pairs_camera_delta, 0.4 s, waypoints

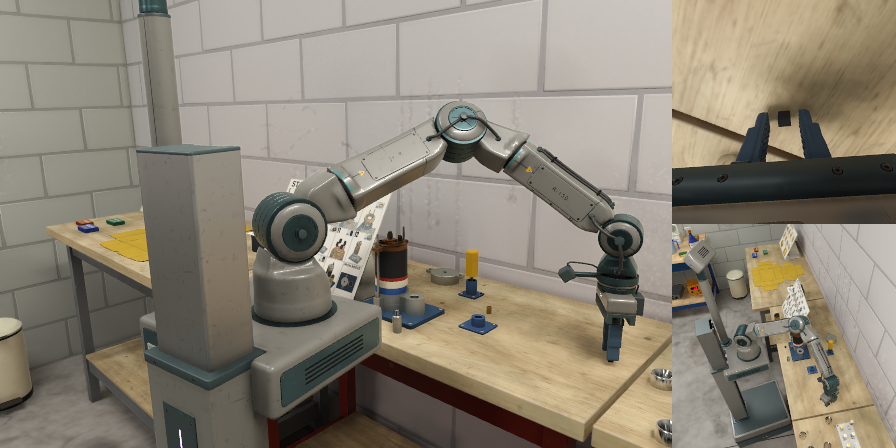R 523 238 1014, 3 97 23, 28 -23 93, 30. Base. Camera 500, -3 -97 -22

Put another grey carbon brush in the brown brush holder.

position x=+0 y=+0 z=+0 grip=-30
